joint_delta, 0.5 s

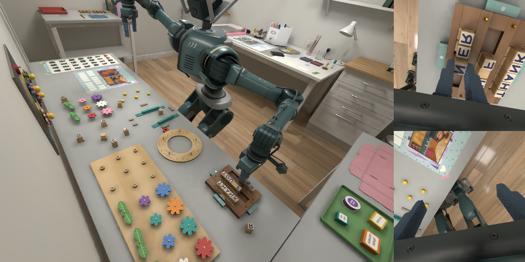R joints 134 72 -99 115 -63 114 -102, 331 -331 282, 0 -1 -100, -51 -86 1, 110. L joints 101 130 -97 104 84 -92 79, 131 626 52, 1 0 -100, 97 25 1, 17. Torso joints 312. Base. Camera 517 865 598, -40 -64 -66, -90 42 13

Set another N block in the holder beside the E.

L501500483492495516494493 B500500500
